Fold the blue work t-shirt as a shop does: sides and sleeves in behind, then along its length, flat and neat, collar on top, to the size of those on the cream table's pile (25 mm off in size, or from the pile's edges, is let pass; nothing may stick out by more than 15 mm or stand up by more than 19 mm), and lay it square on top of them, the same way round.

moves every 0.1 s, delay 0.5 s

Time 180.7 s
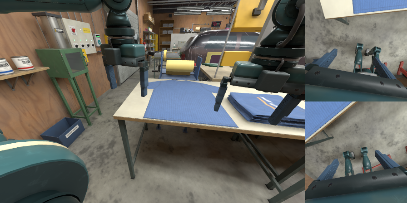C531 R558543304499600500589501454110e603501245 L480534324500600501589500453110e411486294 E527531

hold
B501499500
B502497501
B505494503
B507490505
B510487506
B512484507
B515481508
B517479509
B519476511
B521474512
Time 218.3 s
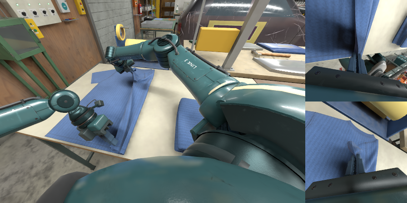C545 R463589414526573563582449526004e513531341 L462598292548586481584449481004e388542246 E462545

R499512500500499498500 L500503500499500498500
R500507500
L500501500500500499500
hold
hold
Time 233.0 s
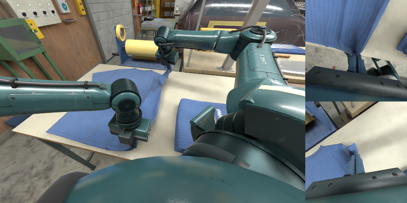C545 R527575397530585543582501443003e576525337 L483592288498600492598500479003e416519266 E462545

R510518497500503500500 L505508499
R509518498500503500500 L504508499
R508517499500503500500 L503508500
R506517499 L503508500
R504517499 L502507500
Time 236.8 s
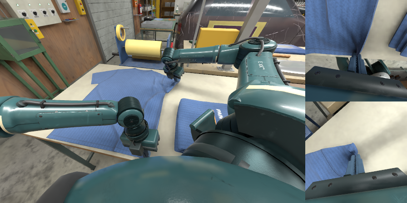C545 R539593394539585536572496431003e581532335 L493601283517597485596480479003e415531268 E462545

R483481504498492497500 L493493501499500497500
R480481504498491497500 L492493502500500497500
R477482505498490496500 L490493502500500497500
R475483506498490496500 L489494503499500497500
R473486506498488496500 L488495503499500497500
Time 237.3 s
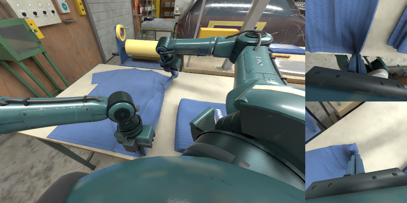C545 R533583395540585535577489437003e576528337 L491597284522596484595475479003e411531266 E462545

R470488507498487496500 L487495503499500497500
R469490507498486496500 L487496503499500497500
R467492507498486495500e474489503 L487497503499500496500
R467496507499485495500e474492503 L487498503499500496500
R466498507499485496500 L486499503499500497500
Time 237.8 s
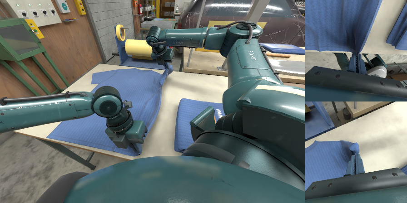C545 R521573398539583539586482453003e567523340 L486594285527595483593470479003e405531262 E462545

R467502507499485496500 L487501503499500497500
R467505508500485495500 L487503503499500497500
R468507507500485495500 L487504503499500497500
R469510507500485495500 L488504502500500497500
R470512507500486496500 L488504502500500496500
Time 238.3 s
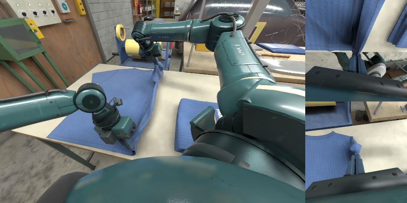C545 R504569402535582546594473477003e554518343 L479592287533593482591464480003e398533257 E462545

R471514506501487496500 L489505502499500496500
R472515506501488496500 L490506503499500497500e494503494
R474517506501489495500 L491506502499500497500e495502494
R476518506501490495500 L491505502499500497500
R477518505501491496500 L492505502499500497500
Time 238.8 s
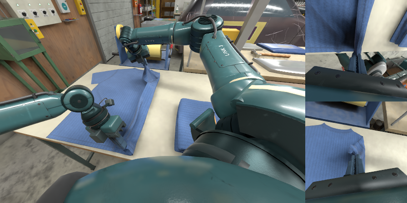C545 R487573406528579554593464504003e540519344 L472594288538590481589458480003e393537252 E462545

R479518504501493496500 L493505502500500497500
R482518504502494496500 L494505501500499497500
R484518503502495496500 L495505501499500497500
R487518503501496497500 L496505501499500497500
R491516502501498497500 L496505501
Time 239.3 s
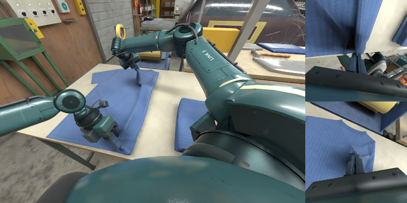C545 R473581409523577560587456522003e528524344 L466596289544587479586452481003e390540249 E462545

R493515501501498497500 L497505500500500498500
R495514501501499497500 L498505500499500497500
R497513501502500497500 L499505501499500497500
R498513500502500497500 L500505501500500498500
R498512500501500497500 L500504500500500498500
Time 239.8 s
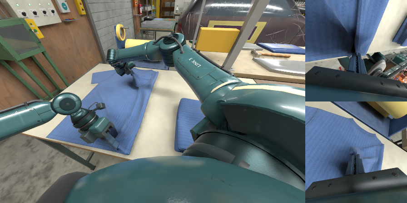C545 R464591411523574564582450528003e517530343 L464599290549585479583448482003e388543246 E462545

R499510500 L499504500
R499509500501500498500 L499503500499500499500
L500502500500500499500
R500502500 L501501499500500499500
hold
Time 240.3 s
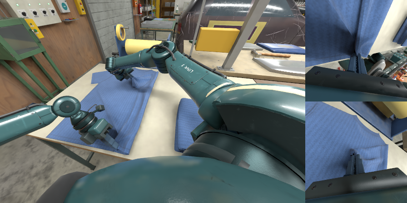C545 R462598411526571566579445528003e511536341 L463601290552583478581444482003e388547245 E462545

hold
hold
R497500501 L499500500
R495500503 L497500500
R494500503 L497500501
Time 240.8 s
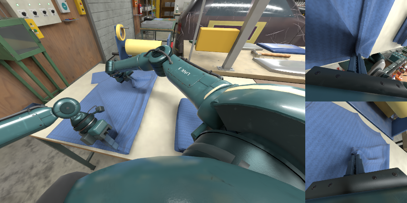C545 R462601411528569566577443527003e509539340 L463603290554581478580442483003e387548244 E462545

R495500503 L497500501
R496500501
hold
R500500500
hold
R501500501500500500510 L500500500500500500510
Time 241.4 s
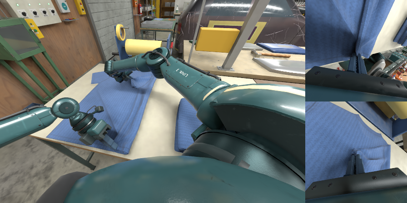C545 R460601412528569566577443527003e506540339 L462603290554581478580442483003e387548244 E462545

R502499502 L502499499
R504497502500500500517 L504497498500500500518
R505496502 L505496498
R505496502500500500512 L505497499500500500512
R505497502 L505497499
R505497502500500500512 L505497499500500500512
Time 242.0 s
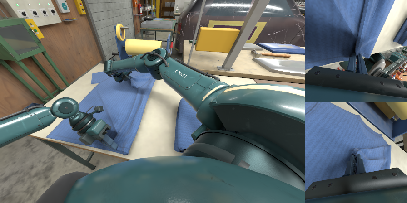C545 R459601412528569566577443527011e505540338 L461603290554581477580442483010e387548244 E462545

R505497502 L505497499
R504497501 L504497499
R502498500
L501498500
R498497500 L498497501
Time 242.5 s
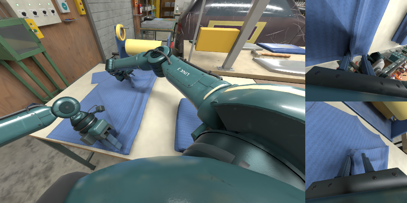C545 R462599413528569566577443527039e508539339 L464601289554581478580442483038e387548244 E462545

R495493499 L495494501
R492490497 L492492501
R490488496 L490490502
R489487496 L489488503
R489486497 L488487503
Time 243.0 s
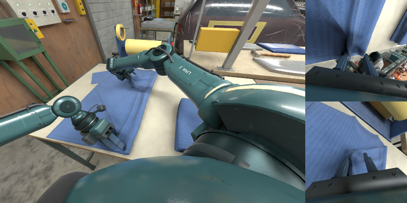C545 R463598414528569566577443527045e510538340 L465599289554581478580442483044e388547245 E462545

R489486496 L488487503
R489486496 L489487503
R493491498 L493492501
hold
hold
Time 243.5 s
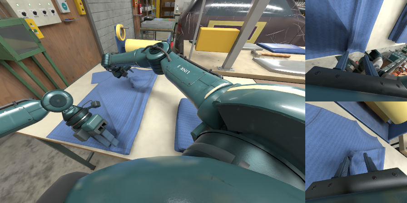C545 R459593412528569566577443527045e506536339 L461595290554581478580443482044e386545243 E462545

hold
hold
hold
B504503501
B511509503
B519517506
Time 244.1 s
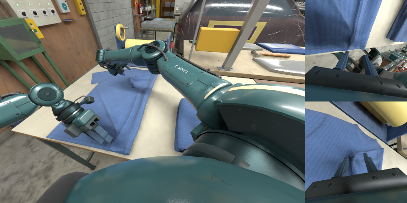C545 R455588411528569566577443527045e503534337 L457590291554581478580442483044e385543242 E462545

B526523508
B531528510
B536532511
B539535512
B540535512
B539534512
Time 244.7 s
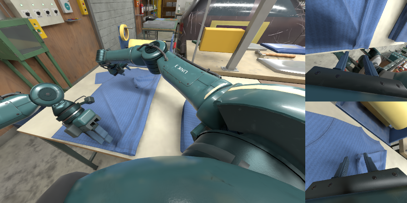C545 R455588411528569566577443527045e505534336 L457590291554581478580443483044e387543242 E462545

B536532511
B532529510
B527525509
B522519507
B515513505
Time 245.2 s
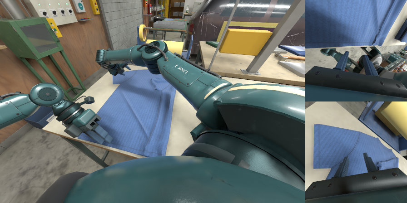C545 R455588411528569566577443527045e506534336 L457590291554581478580443483044e388543242 E462545

B506505502
hold
hold
R500500500
hold
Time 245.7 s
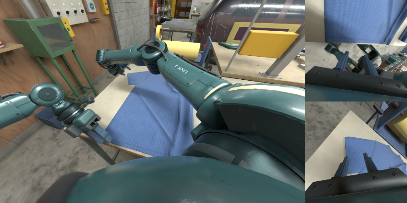C545 R455588411528569566577443527045e504534336 L457590291554581478580442483044e387543242 E462545

hold
hold
R500502504500500504482 L498501503501500504482
R501503509499501509500 L496501506503501508500
R502505513498502512500 L496502508504502511500
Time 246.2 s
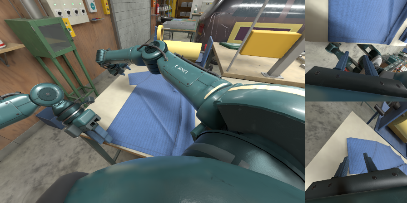C545 R455588411528569566577443527045e503534337 L457590291554581478580442483044e385543242 E462545

R501506515498502514500 L495503509505502513500
R501509517499501515500 L494505510505502515500
R502511518499501516500 L493508510506502516500
R502513518498501517500 L493511511506502516500
R501515518498502517500 L493514511506502516500
R501516517499502516500 L494516511505502515500
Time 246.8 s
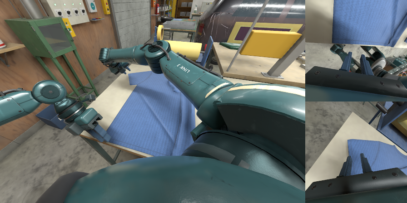C545 R455589414521573565583452527027e506535338 L456591293545587480585451480026e386540244 E462545

R501516516499501515500 L495517509505501514500
R501515514499501513500 L495515508505501512500e512492511
R501512511499501510500 L496512506504501509500
R500507506499500506500 L497508504502501506500
hold
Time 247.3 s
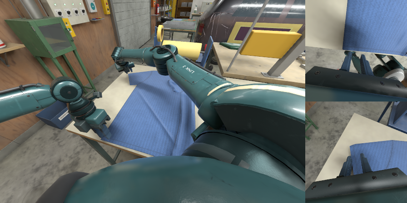C545 R456595424501578562595479525027e512539341 L452596299518598488594480473026e392533251 E462545

R500500500 L500500500
hold
hold
R501502499 L501502499
R501504499 L501503499500500499500
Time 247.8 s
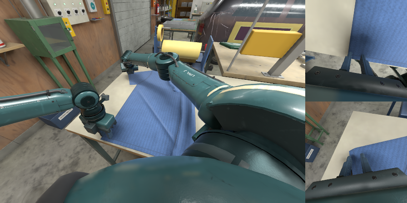C545 R457601430486578561597500523027e514544342 L450602302498600495595500470026e397530256 E462545

R502505499 L501504499
R501505498501500500500 L500504499
R500503499
R500501500 L500501500
hold
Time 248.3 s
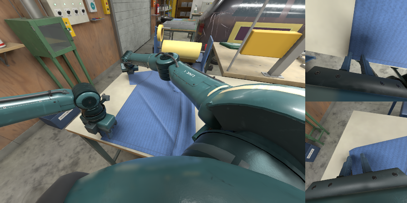C545 R457602430485578561597500523027e515545342 L450603302498600495595500470026e398530256 E462545

hold
hold
hold
L500501500
R500501501 L500502500
R499502502 L500503500
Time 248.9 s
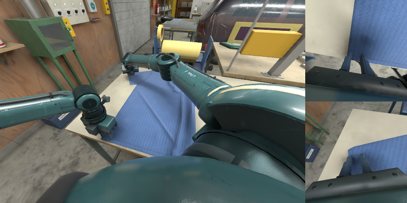C545 R457603430485577562597500523027e516545342 L450604302499600495595500470026e397531256 E462545

R499503502 L500503500
R499503502 L500503500
R500503502
R500503502
R500504502
hold
L500504500
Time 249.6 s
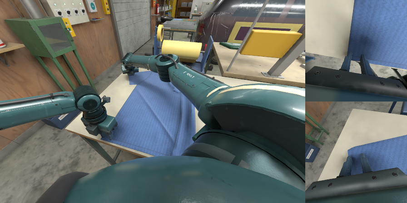C545 R457604430485577562597500523027e515546342 L450605302499600495595500470026e397531256 E462545

hold
L500503500
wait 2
R500504501499500500495 L500503500499500500495
R501505501 L501503499
R502504501500500500494 L502503499500500500496
R503505501 L503503499
R503505501499500499496 L502503499499500500496
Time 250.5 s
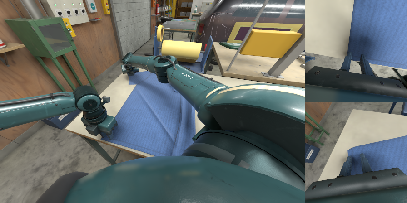C545 R457604431485577562597500523027e513547341 L450605302499600495595500470026e397532256 E462545

R504505501499500499500 L502503499499500500500
R503505500499500500497 L502503499499500500496
R504505501 L503503499
R503505501500500499495 L503504499500500500495
R504505501500500499495 L502503499500500500495
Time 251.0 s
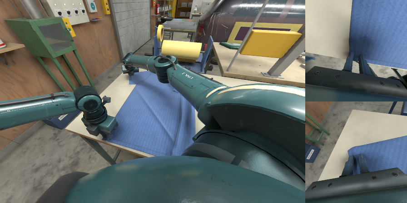C545 R457604432485577562597500523017e513547341 L451605302499600496595500470018e397532257 E462545

L501503499
R503506501 L502503499
R503506501
L501504499
hold
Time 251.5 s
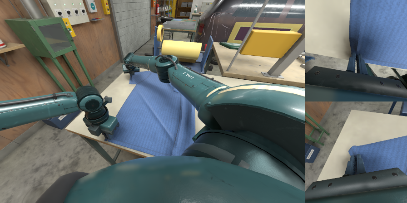C545 R458604432485577562597500523004e514547342 L452605302499600495595500470004e398532257 E462545

hold
R503499500498501500500 L500501499
R503492500497501500500 L500499499499500501500
R503485500497501501500 L501497499499500502500
R503480500498501502500 L501494499
R504478500498501503500 L501493500500500501500
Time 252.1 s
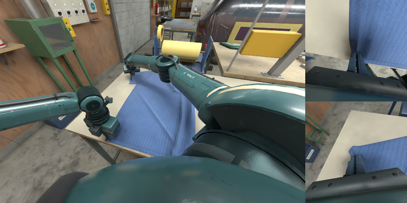C545 R459604432485577562597500524004e515547342 L453605301499600496595500470004e398532257 E462545

R505478499498502503500 L501493500500500502500
R508477498498503503500 L503492499500500502500
R510476497498503503500 L503492498501500502500
R513475497497504503500 L504492498501500502500
R514474496497504504500 L505491498500500502500
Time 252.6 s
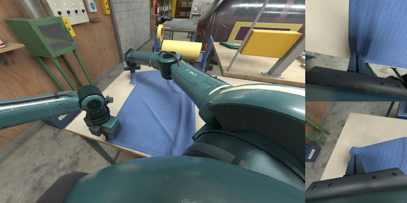C545 R460599432484579559597503522004e517543343 L453603301497600495595501470004e399531258 E462545

R517475496498505504500 L505491498500500502500
R520475495498506504500 L506492498500500502500
R522476494498507504500 L508492497500500502500
R525476493498508504500 L508492497500500503500
R528477492498509504500 L509492497501500503500
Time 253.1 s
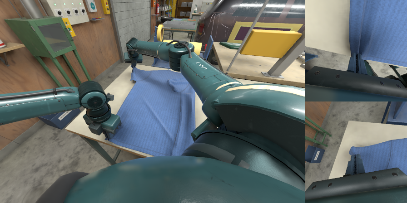C545 R465586431483580557598509517004e526536345 L455599300494600496595505470004e401528258 E462545

R530479491498509505500 L510493496501500502500
R532481490498510505500 L511493496501500502500
R534483490498511505500 L511494496500500503500e511490506
R536486489498511505500 L512495496500500503500
R538488489498512505500 L512496496500500503500
